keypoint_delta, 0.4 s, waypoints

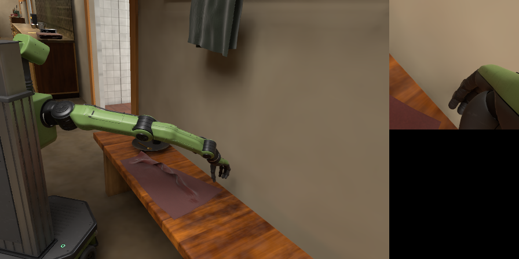R 164 711 1162, 6 100 -1, 66 -3 75, 39, tips 15 20 124, 21 73 125, 4 74 125, -13 75 122. Camera 796, 3 37 93, 100 -7 0

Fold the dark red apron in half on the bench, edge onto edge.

R500523500497500496503499503t500500500m500500500r500500500
